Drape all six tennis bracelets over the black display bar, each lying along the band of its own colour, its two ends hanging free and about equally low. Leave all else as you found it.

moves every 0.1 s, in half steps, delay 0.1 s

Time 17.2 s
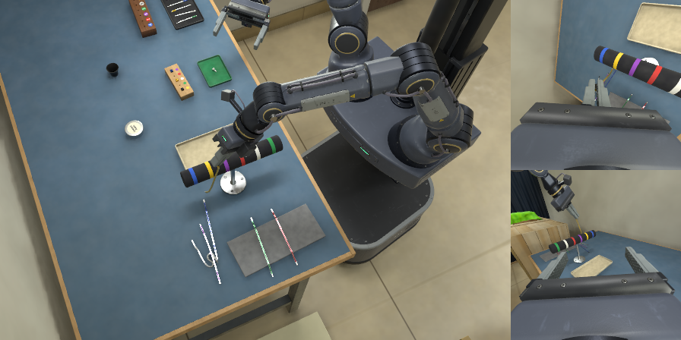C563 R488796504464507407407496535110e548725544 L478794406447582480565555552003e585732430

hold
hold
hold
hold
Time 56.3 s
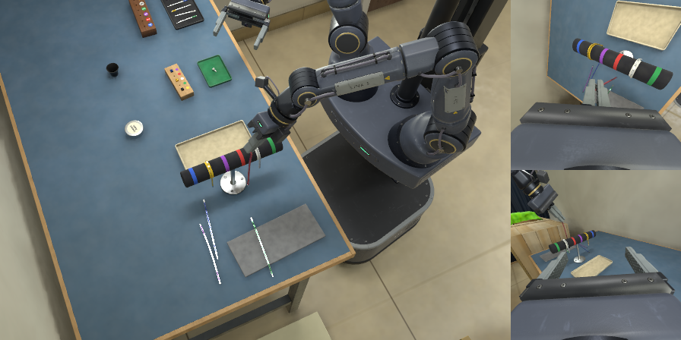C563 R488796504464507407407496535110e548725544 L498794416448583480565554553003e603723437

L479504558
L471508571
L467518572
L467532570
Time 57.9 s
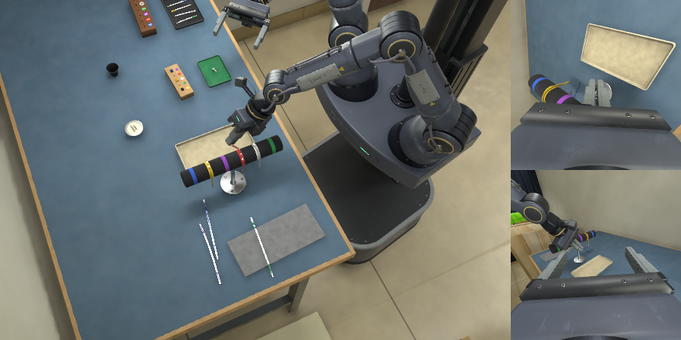C563 R488796504464507407407496535110e548725544 L485827440447583480566554552003e582736455

hold
L502498501500500500515
hold
hold
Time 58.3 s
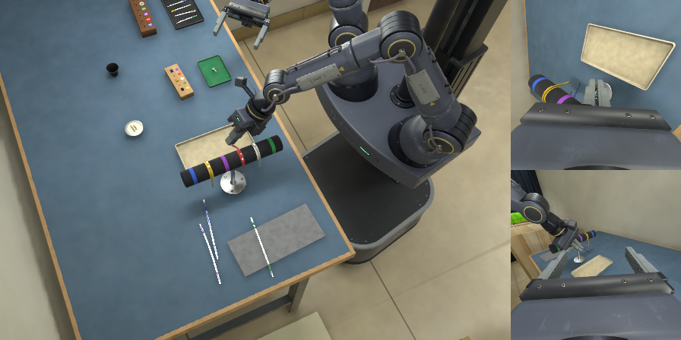C563 R488796504464507407407496535110e548725544 L485826440448583480566554552003e582736455

hold
hold
hold
hold
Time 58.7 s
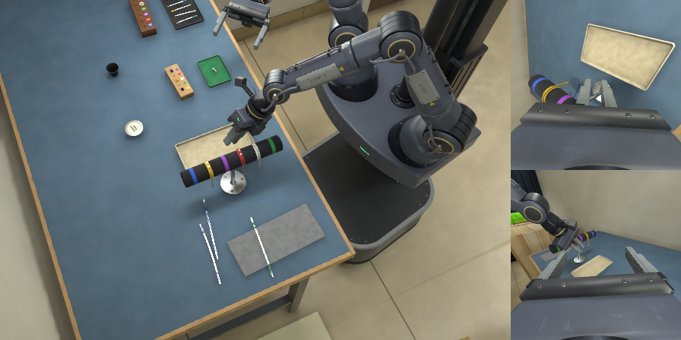C563 R488796504464507407407496535110e548725544 L485827440448583480566554552018e582736455

hold
hold
hold
hold
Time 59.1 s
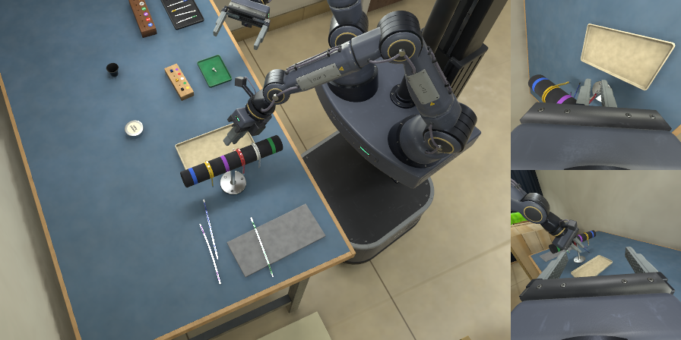C563 R488796504464507407407496535110e548725544 L485827440448583480566554552018e582736455

hold
hold
hold
hold
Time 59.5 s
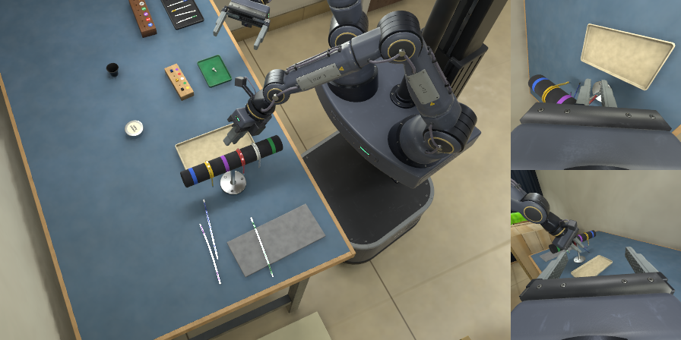C563 R488796504464507407407496535110e548725544 L485827440448583480566554552018e582736455

hold
hold
hold
hold
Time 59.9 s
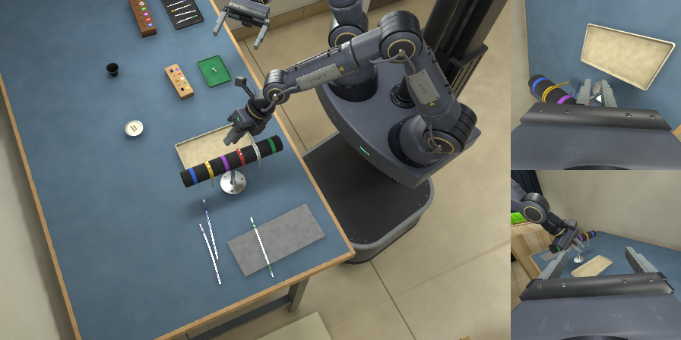C563 R488796504464507407407496535110e548725544 L485826440448583480566554552018e582736455

hold
L502494499
L502478499504502499500
L504456499511502499500
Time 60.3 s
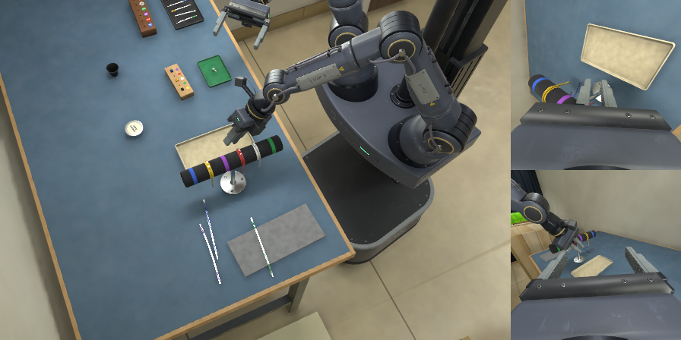C563 R488796504464507407407496535110e548725544 L485826440448583481566554552018e583735454

L505430497517504499500
L501412490520506497500
L496420463524508495500
L492440435528510496500
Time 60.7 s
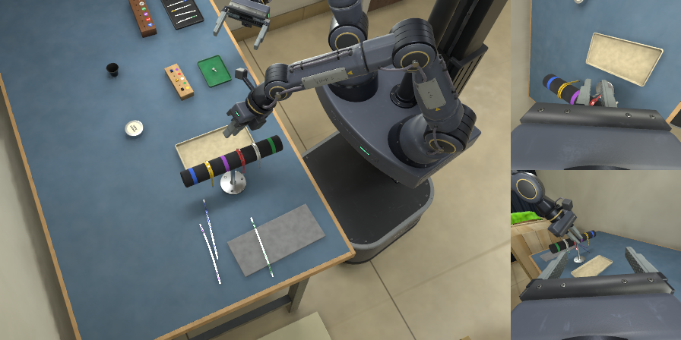C563 R488796504464507407407496535110e548725544 L485810438449586494569546556018e588730439

L488466413528508496500
L487488402526508497500
L484502397526508497500
L483510399526508495500
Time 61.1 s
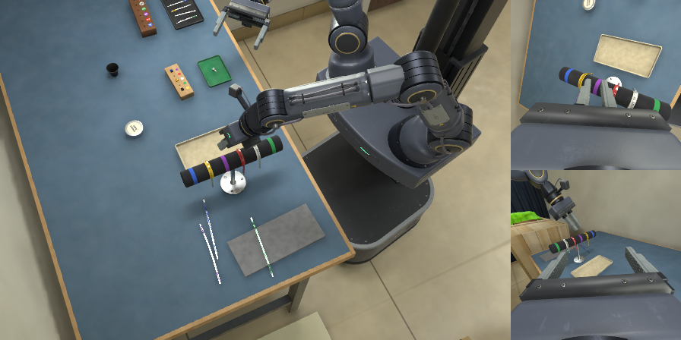C563 R488796504464507407407496535110e548725544 L482804419452586515574531559018e585735417

L481534413528508496500
L480558432530508496500
L483580458530508496500
L485592481528508498500
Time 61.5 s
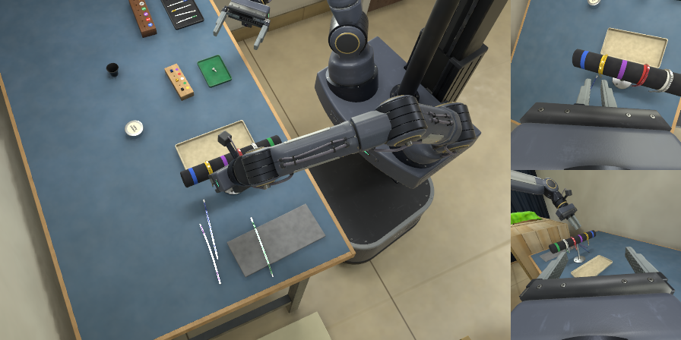C563 R488796504464507407407496535110e548725544 L477814401457583536579515560018e575752401

L485596494524508496500
L487588501521506498500
L491568504517504499500
L496546501511502499500
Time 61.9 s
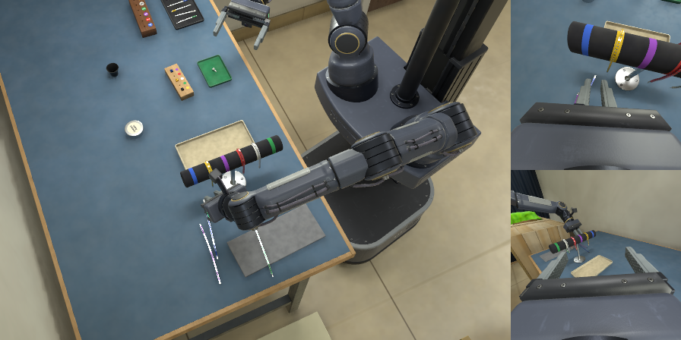C563 R488796504464507407407496535110e548725544 L474834400461576553582502557018e567770394

L499522502
hold
L502498501
hold
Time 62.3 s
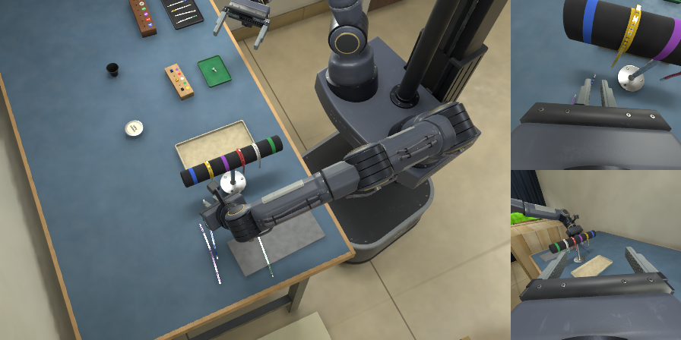C563 R488796504464507407407496535110e548725544 L473838400462574556583500556018e566773393

L502500501
L496510507
L489522516
L483534524500502500500
L480540527
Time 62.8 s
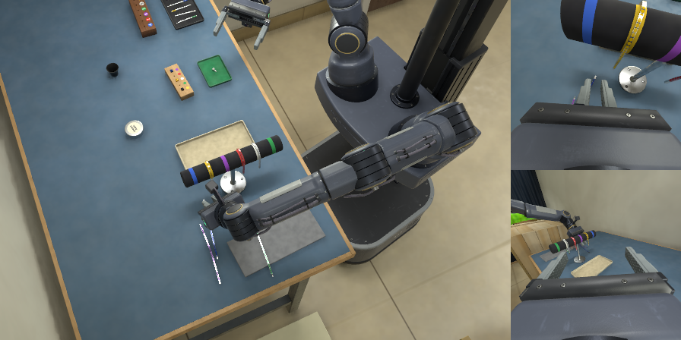C563 R488796504464507407407496535110e548725544 L471842402462574556583500556018e563777395

L482540526
L485534523
L492526514
L498520508
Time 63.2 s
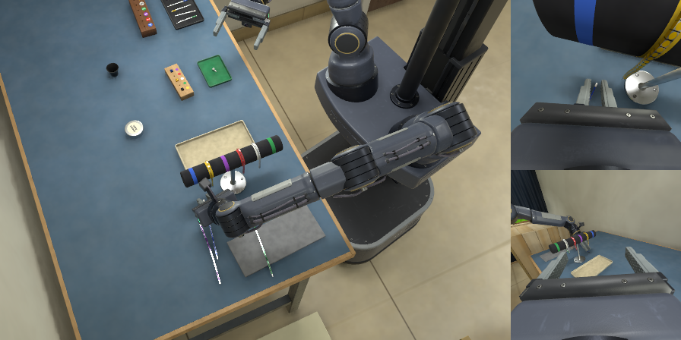C563 R488796504464507407407496535110e548725544 L467850408463574556583500556018e560783398

L501510502
hold
hold
L502502499500500500488
hold
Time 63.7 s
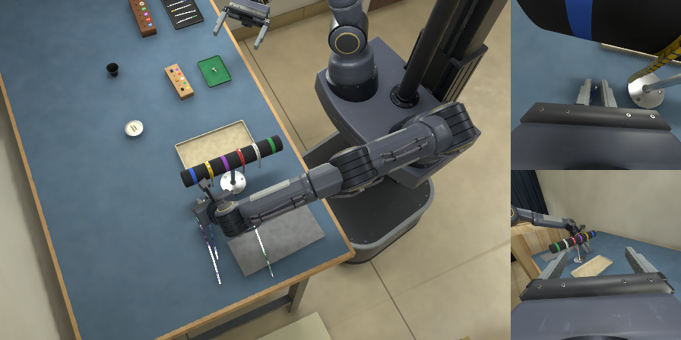C563 R488796504464507407407496535110e548725544 L466852408462574556583500556018e559784398

L502500499
hold
hold
hold
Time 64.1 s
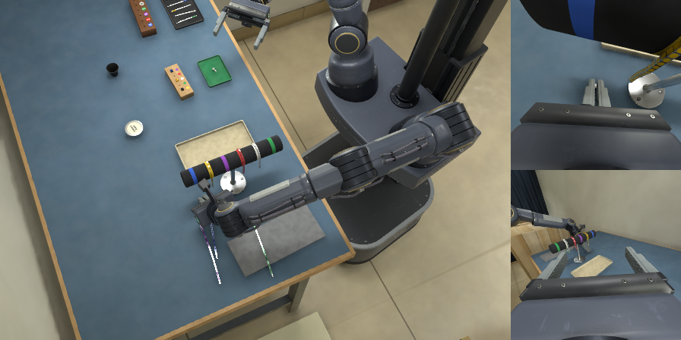C563 R488796504464507407407496535110e548725544 L466852408462574556583500556004e559784398

L506494495
L511482484
L514466473
L518456468498500499500
L518448468492498500500
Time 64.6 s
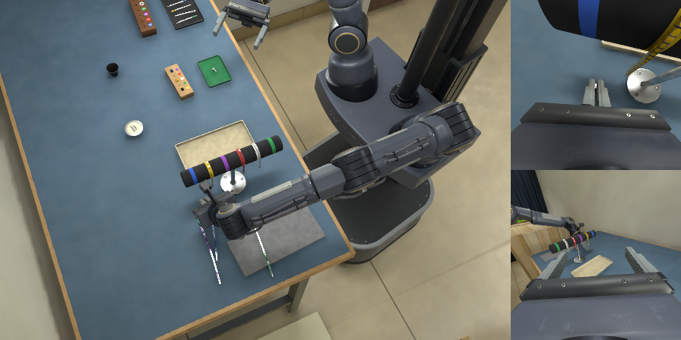C563 R488796504464507407407496535110e548725544 L468848404462574556583500556004e562780396

L515440471482494503500
L512428472474492505500
L514422473469490506500
L512420472467490507500
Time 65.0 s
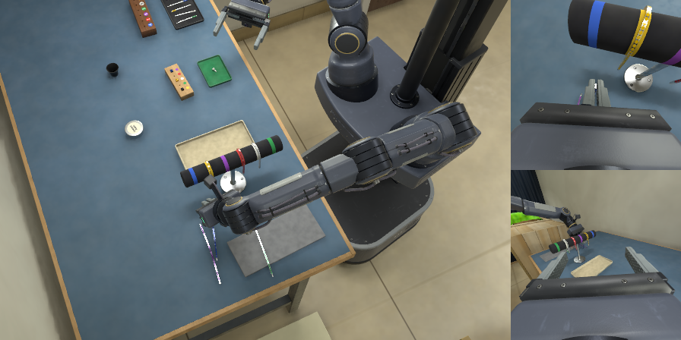C563 R488796504464507407407496535110e548725544 L471834397458581542580511559004e568763398

L509420469467490507500
L506420479467490505500
L502422494467490505500
L496422513467490507500
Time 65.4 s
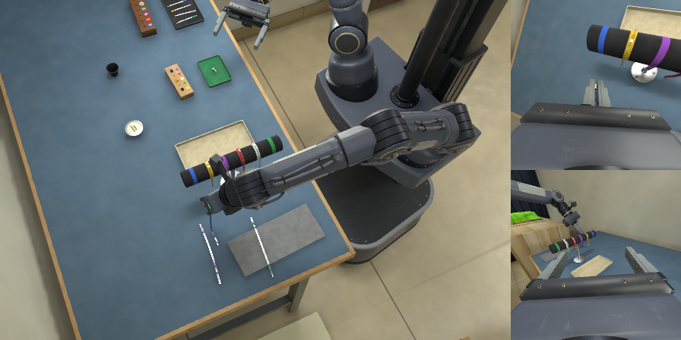C563 R488796504464507407407496535110e548725544 L472817392452586518575529560004e574748408

L492426529467490507500
L490430535467490505500e507466569
L486432533467490505500
L487446523474492505500
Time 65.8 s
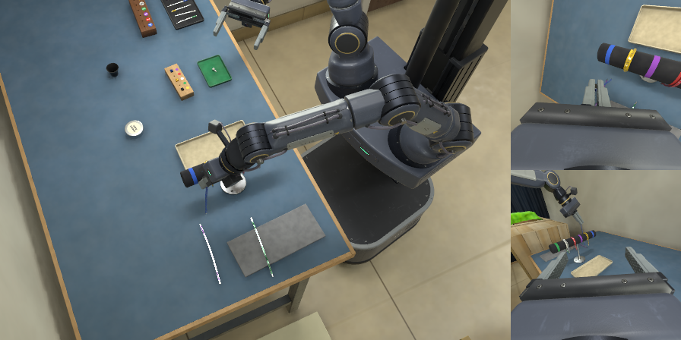C563 R488796504464507407407496535110e548725544 L470801398448585492569547555004e576740423

L489462518482494503500
L493478508489496501500
hold
hold
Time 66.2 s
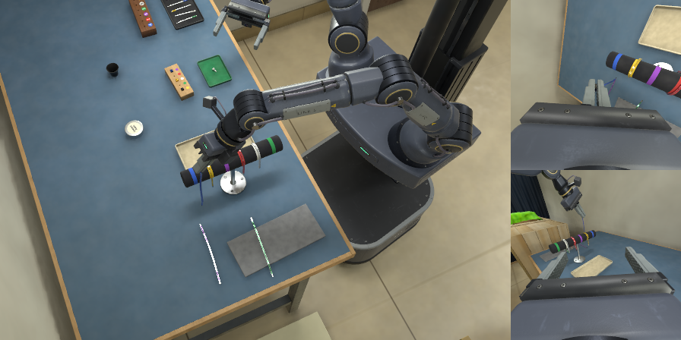C563 R488796504464507407407496535110e548725544 L467794402447582480566555552004e575740429

L504498499
hold
hold
hold
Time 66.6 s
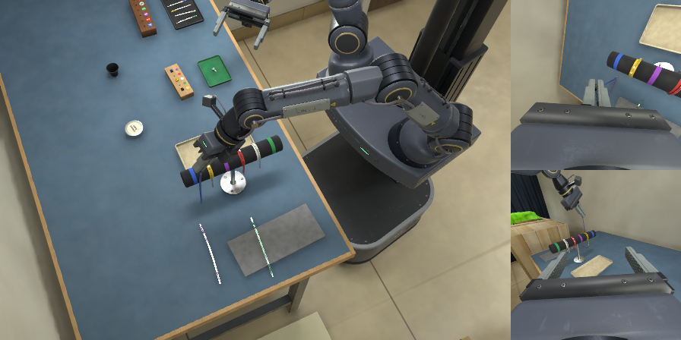C563 R488796504464507407407496535110e548725544 L467794402447582480566555552004e576739429

hold
hold
hold
hold
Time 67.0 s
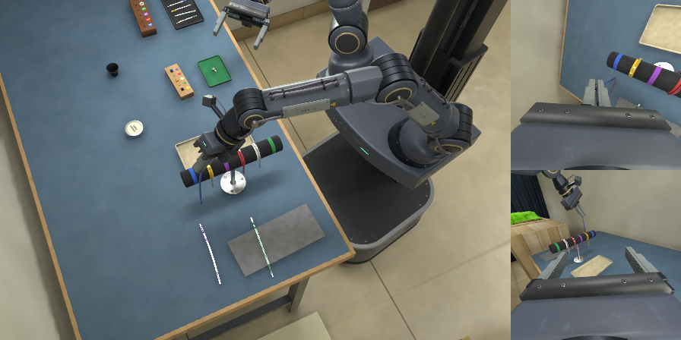C563 R488796504464507407407496535110e548725544 L467794402447582480566555552004e576739429

hold
hold
hold
hold
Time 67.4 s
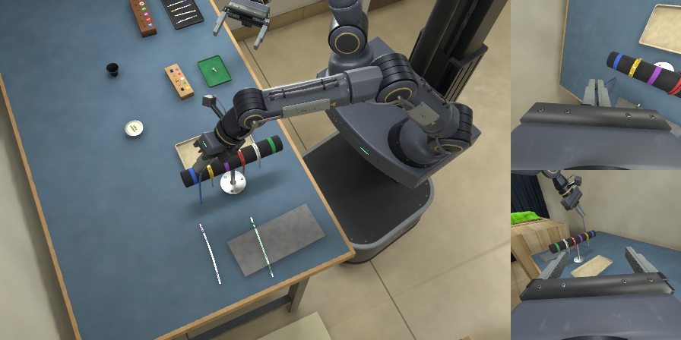C563 R488796504464507407407496535110e548725544 L467794402447582480566555552004e576739429

hold
hold
hold
L495500517
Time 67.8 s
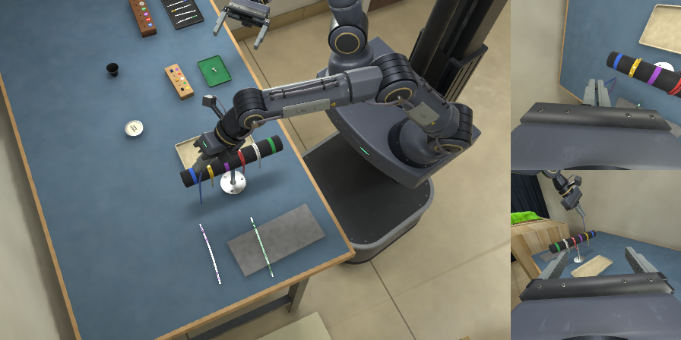C563 R488796504464507407407496535110e548725544 L467794402447582480566555552004e576739429

L486504535
L476506555499498502500
L470508568
L467518572
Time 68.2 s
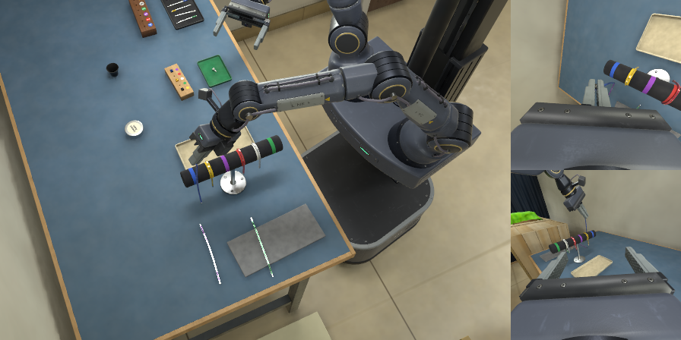C563 R488796504464507407407496535110e548725544 L463795411446582480565556552004e571743435

L466530567
L469546558
L473562550
L480570534
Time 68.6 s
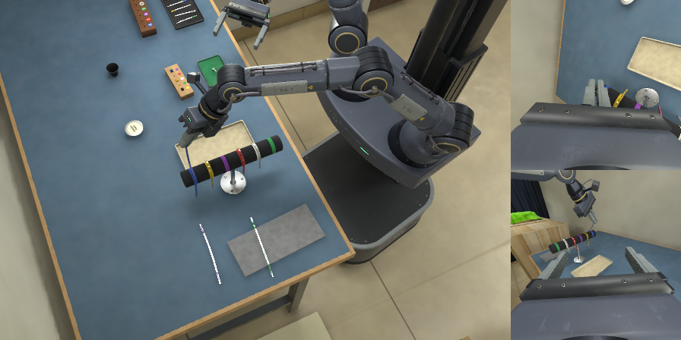C563 R488796504464507407407496535110e548725544 L455804425446582479565556552004e564751443

L490574520
L499570502
L507560492
L511548484
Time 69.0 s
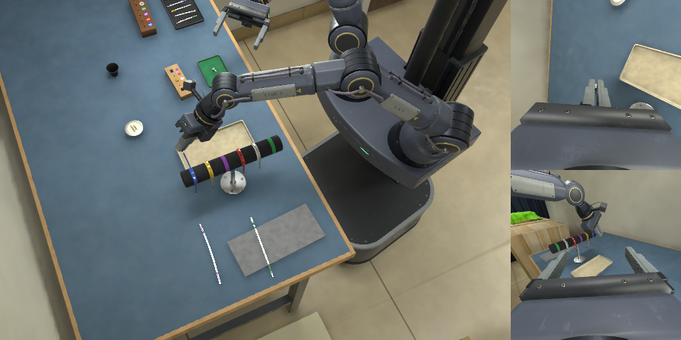C563 R488796504464507407407496535110e548725544 L453820428446582479565556552004e561755445

L510536486
L507518492
hold
hold
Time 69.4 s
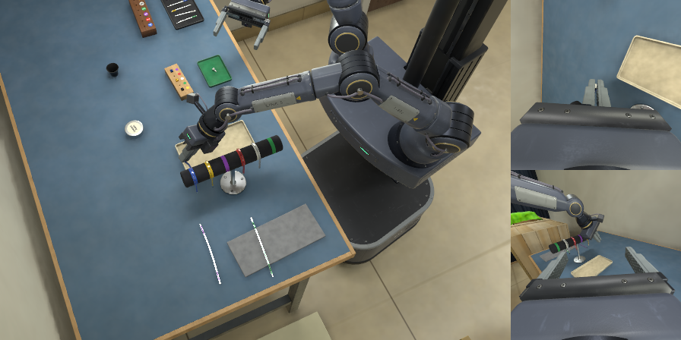C563 R488796504464507407407496535110e548725544 L454826426446582479565556552004e561755444

hold
hold
hold
hold
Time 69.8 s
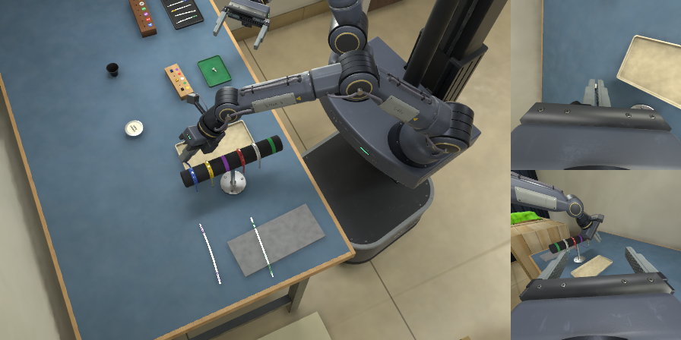C563 R488796504464507407407496535110e548725544 L454826426446582479565556552004e561755444

hold
hold
hold
hold
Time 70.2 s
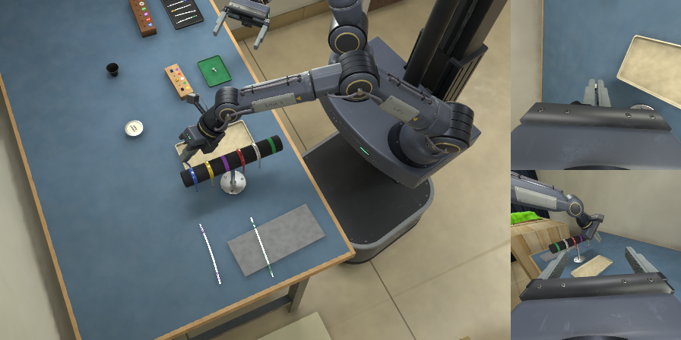C563 R488796504464507407407496535110e548725544 L454826426446582479565556552004e561755444

L502498499500500500514
hold
hold
hold
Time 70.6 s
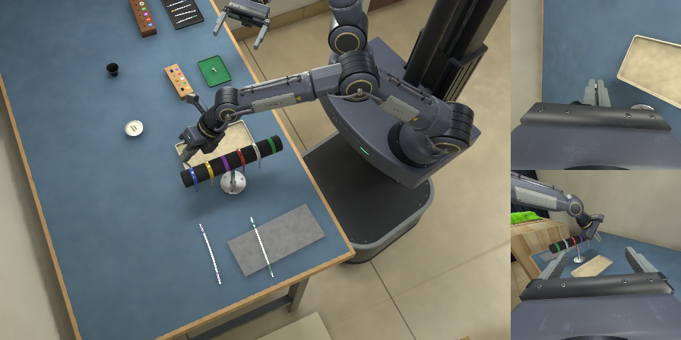C563 R488796504464507407407496535110e548725544 L454826426446582479565556552012e561755444

hold
hold
hold
hold
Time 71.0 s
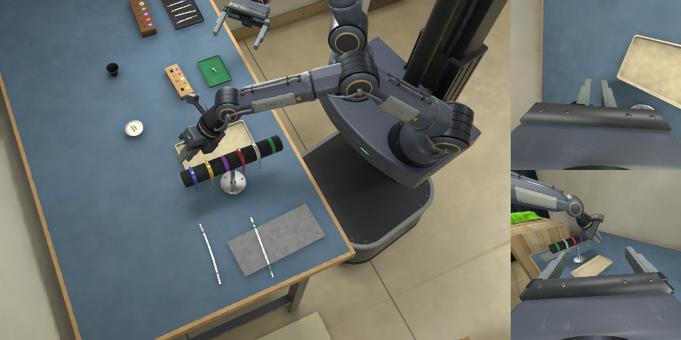C563 R488796504464507407407496535110e548725544 L454826426446582479565556552018e561755444

hold
hold
hold
hold
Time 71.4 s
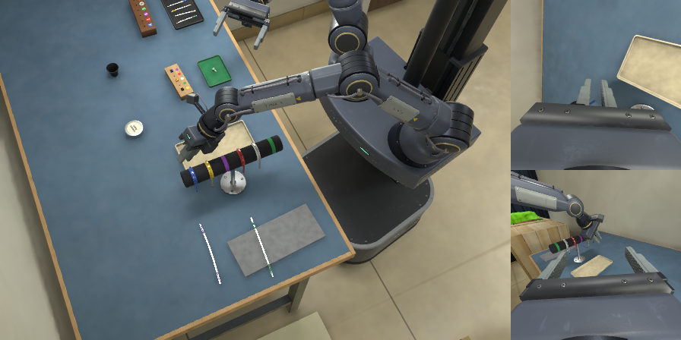C563 R488796504464507407407496535110e548725544 L454826426446582479565556552018e561755444

hold
hold
hold
hold
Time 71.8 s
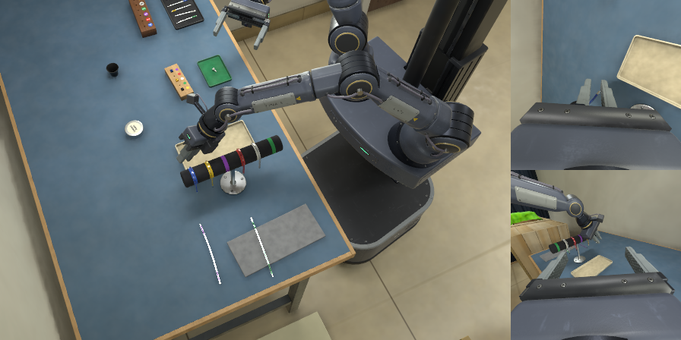C563 R488796504464507407407496535110e548725544 L454826426446582479565556552018e561755444

hold
L502478501504498499500
L502458499510498501500
L503434497516496501500
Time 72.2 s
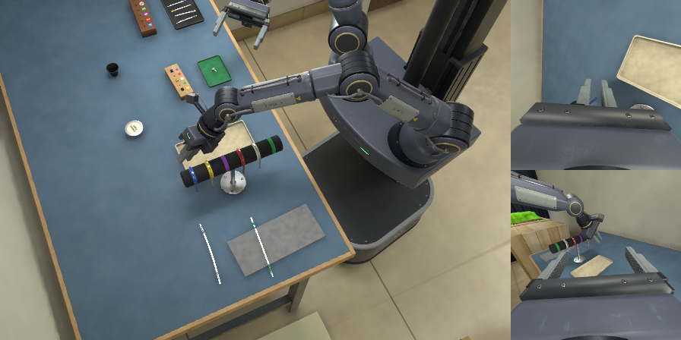C563 R488796504464507407407496535110e548725544 L454823426447582481564554554018e562754442

L507420492521494500500
L517424471525492499500
L528440446528492498500
L539464424528492498500
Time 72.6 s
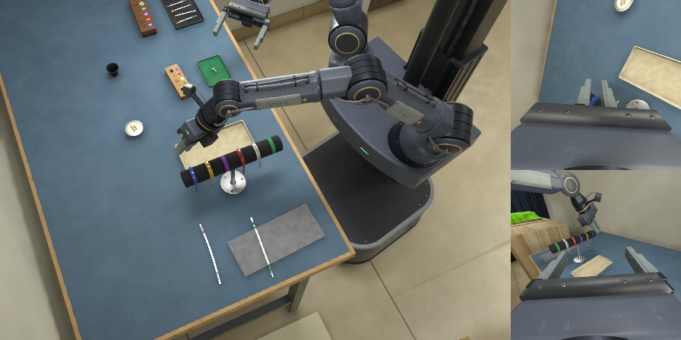C563 R488796504464507407407496535110e548725544 L456808421447585492562544565018e565749432

L543490415525492499500
L543512417525494499500
L542528419527492500500
L537548430525492499500
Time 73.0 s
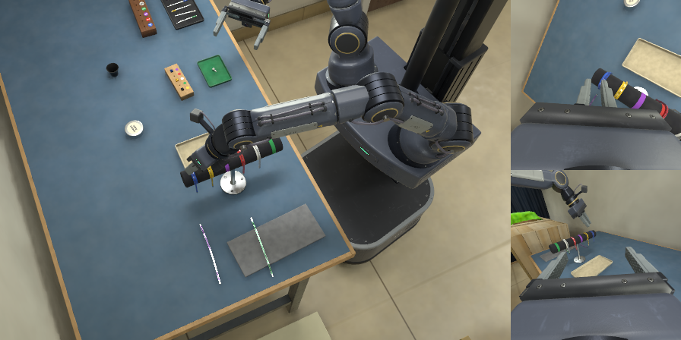C563 R488796504464507407407496535110e548725544 L465807403448585507558529576018e571747416

L531562442525494499500
L527576450525492499500
L522582459523492498500
L520580466521494500500
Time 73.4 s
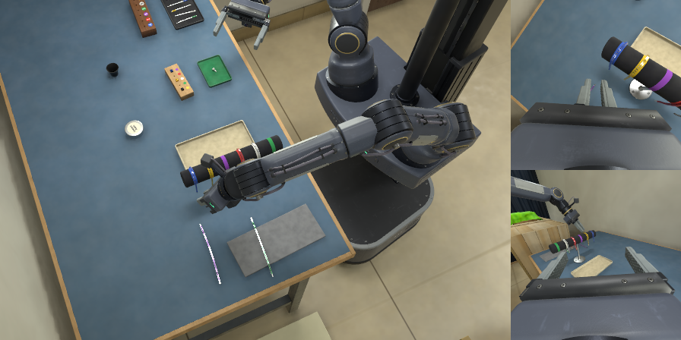C563 R488796504464507407407496535110e548725544 L471823391449583520553513584018e572753403

L518572468521494500500
L515556475517496499500
L511538482510498501500
L507518492504498501500
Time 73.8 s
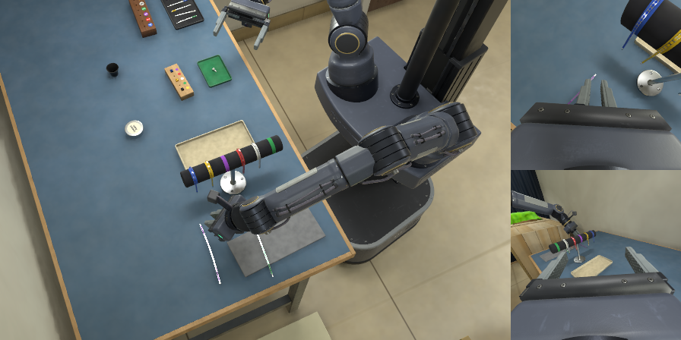C563 R488796504464507407407496535110e548725544 L474837385448580529550501587018e572761394

hold
hold
hold
L493510504
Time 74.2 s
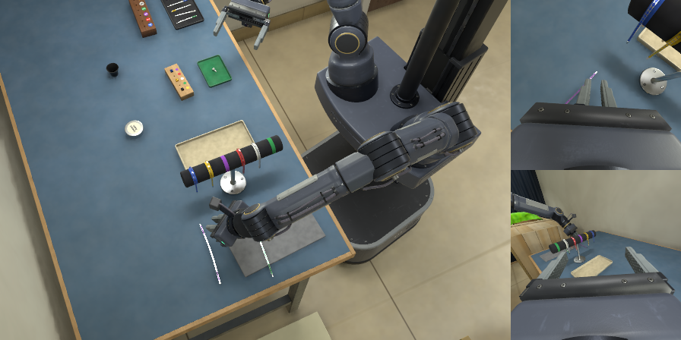C563 R488796504464507407407496535110e548725544 L474839384448580530549500587018e572761394

L482522511
L472534517
L465540521500500500500
L467538520
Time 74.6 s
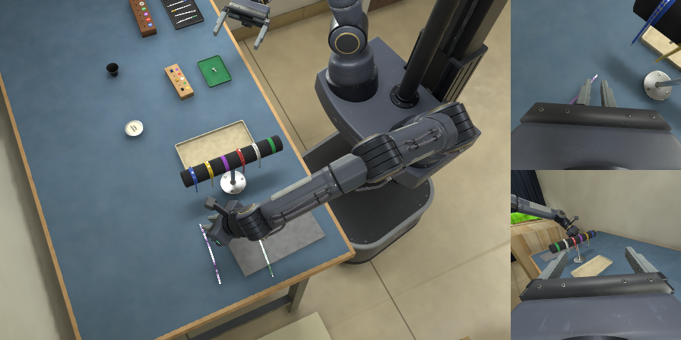C563 R488796504464507407407496535110e548725544 L469845387448580530549500587018e566769396

L477532514
L487528509
L494520505
L499510502
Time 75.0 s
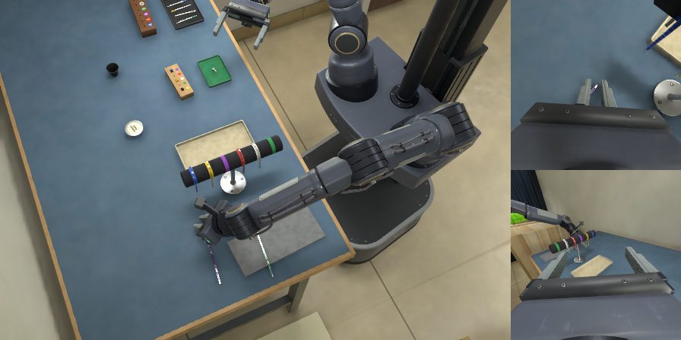C563 R488796504464507407407496535110e548725544 L464852390448580530550500587018e563775397

hold
hold
L502502499500500500488
hold
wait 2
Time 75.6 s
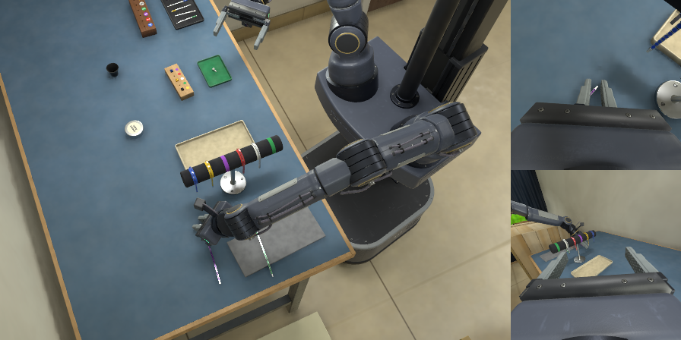C563 R488796504464507407407496535110e548725544 L464852390448580530549500587016e563775397

L502500501
L502502501
L502498501
L502482501
